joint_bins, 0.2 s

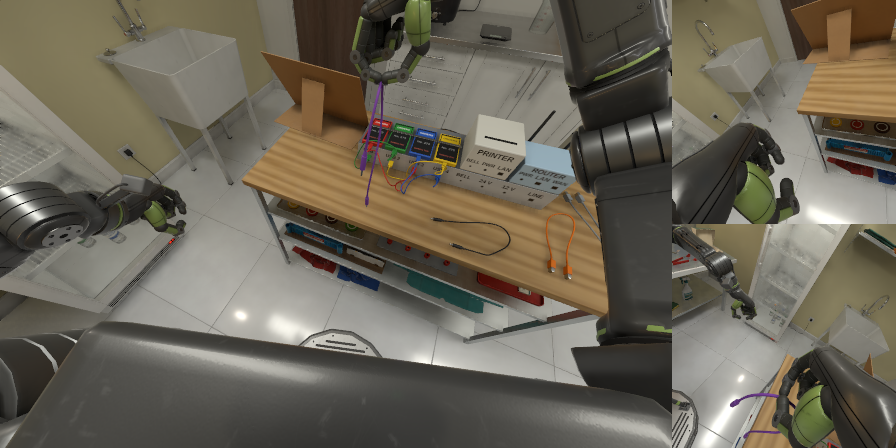R joints 92 19 -48 81 102 -97 -3, 446 -10 438, -18 5 -98, 25 97 0, 0, tips 18 38 107, 20 51 108, 7 45 64, -10 43 56, -22 42 51. L joints 106 112 -108 143 57 -62 68, 325 372 195, 10 -23 -97, -90 -43 0, 9, tips 18 -30 106, 18 -64 108, 7 -43 74, -10 -40 66, -22 -39 60. Torso joints 467. Base. Head 7 57. Camera 92 11 602, 54 7 -84, 12 -99 0

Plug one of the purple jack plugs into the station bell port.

128 128 128 128 128 128 128 0 128 128 128 128 128 128 128 128 128 128 128 128 128 128 128 128 128 128 128 128 128 128 25 128 128 128 128 128 128 128 128 128 128 128 128 128 128 128 128 128 128 128 128 128
